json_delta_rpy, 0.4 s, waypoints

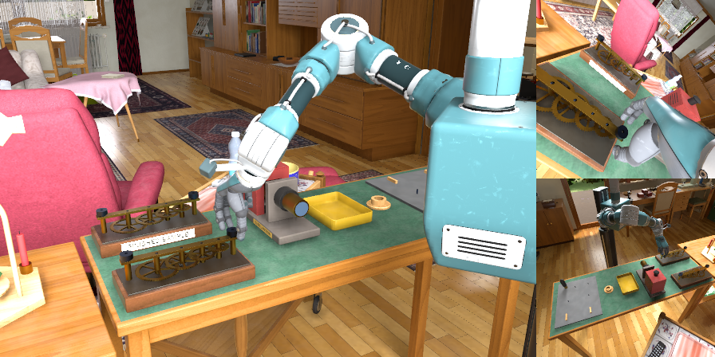R 507 -45 92, -1 1 -100, 83 -55 -1, 47, tips 15 16 125, 24 78 126, 6 78 126, -10 40 66, -21 39 59. Base. Camera 7 810 553, 41 -85 -34, -90 -44 -1

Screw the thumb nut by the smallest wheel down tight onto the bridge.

{"arm": {"position": {"x": -0.6, "y": 0.7, "z": 0.0}, "rotation": {"roll": 0.3, "pitch": -0.1, "yaw": 25.8}, "thumb": {"thumb_x": 0.2, "thumb_y": -0.2, "thumb_z": 0.0}, "index": {"index_x": 0.0, "index_y": -0.1, "index_z": 0.0}, "middle": {"middle_x": 0.0, "middle_y": 0.1, "middle_z": 0.0}, "ring": {"ring_x": 0.0, "ring_y": 0.1, "ring_z": 0.4}, "little": {"little_x": -0.5, "little_y": -0.3, "little_z": -0.6}}, "base": {"forward": 0.0, "left": 0.1, "turn_left": 0.0}}
